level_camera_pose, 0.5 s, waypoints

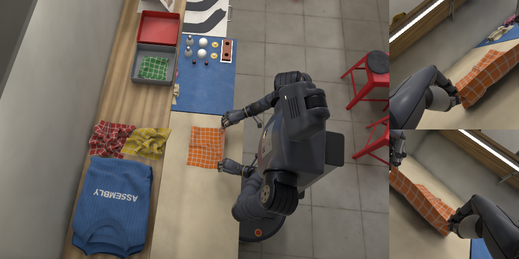R 197 1727 760, -54 83 -17, -79 -56 -24, 0, tips 14 42 125, 21 52 126, 4 48 126, -12 47 121, -28 49 110. L 169 1726 532, -52 83 21, 77 56 -31, 0, tips 13 -37 126, 19 -49 125, 5 -47 124, -13 -47 122, -27 -49 109. Base. Camera 1784, 1 92 39, 100 -1 0
R549932440446583483421444476000t500500500i500500500m500500500r500500500l500500500 L542932383448583521577556469000t500500500i500500500m500500500r500500500l500500500 B500500500

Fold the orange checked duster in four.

R547924440448584483420445475000t503524490i498485494m501493496l500501500 L540924383449584520578555469000t504473489i500514494m500504498r500499500
